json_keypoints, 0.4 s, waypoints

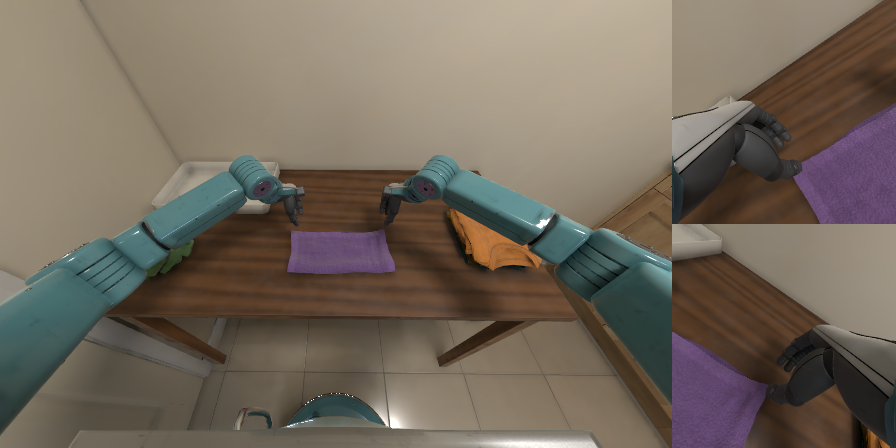R 597 -144 879, -11 21 -97, 99 -1 -12, 33, tips 15 23 124, 21 71 125, 4 71 125. L 595 112 880, -11 -21 -97, -99 0 12, 33, tips 15 -23 125, 21 -71 125, 4 -71 125. Base. Head 0 49. Camera 149 0 1353, 66 0 -75, 0 -100 0
{"right": {"points": [610.4, -169.7, 995.7, 570.5, -144.2, 882.3, 623.4, -144.7, 876.1], "thumb": [14.8, 22.7, 124.3], "index": [21.2, 70.9, 125.2], "middle": [3.9, 71.0, 125.4]}, "left": {"points": [608.7, 136.5, 996.2, 568.7, 111.8, 882.7, 621.1, 111.9, 876.5], "thumb": [14.7, -23.2, 124.6], "index": [21.0, -70.9, 125.4], "middle": [3.8, -70.9, 125.2]}, "base": [0.0, 0.0, 0.000], "head": [-0.001, 0.849]}

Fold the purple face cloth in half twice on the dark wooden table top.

{"right": {"points": [610.8, -169.6, 995.6, 570.7, -144.1, 882.2, 623.6, -144.6, 875.9], "thumb": [14.9, 22.2, 124.4], "index": [21.2, 71.3, 125.4], "middle": [4.0, 71.1, 125.4]}, "left": {"points": [609.9, 135.1, 996.6, 569.7, 110.4, 883.2, 622.4, 110.5, 876.9], "thumb": [14.9, -23.6, 124.6], "index": [20.9, -71.1, 125.5], "middle": [3.7, -70.9, 125.2]}, "base": [-0.1, 0.0, 0.000], "head": [0.001, 0.850]}
